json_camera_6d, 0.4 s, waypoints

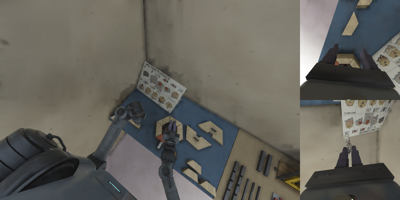R 152 150 753, 24 -81 53, -97 -23 10, 15. L -75 135 825, 0 41 91, 27 -88 40, 70. Base. Camera 1018, 0 -41 -91
{"right": {"position": [0.152, 0.150, 0.753], "rotation": [-0.037, 0.537, 0.843, -0.969, -0.226, 0.101], "gripper": 0.015}, "left": {"position": [-0.075, 0.135, 0.825], "rotation": [-0.963, -0.245, 0.112, 0.270, -0.876, 0.399], "gripper": 0.070}, "base": [0.000, 0.000, 0.000]}

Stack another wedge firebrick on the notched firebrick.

{"right": {"position": [0.152, 0.161, 0.776], "rotation": [-0.037, 0.537, 0.843, -0.969, -0.226, 0.101], "gripper": 0.006}, "left": {"position": [-0.085, 0.148, 0.853], "rotation": [-0.937, -0.317, 0.145, 0.349, -0.853, 0.388], "gripper": 0.060}, "base": [0.000, 0.000, -0.001]}
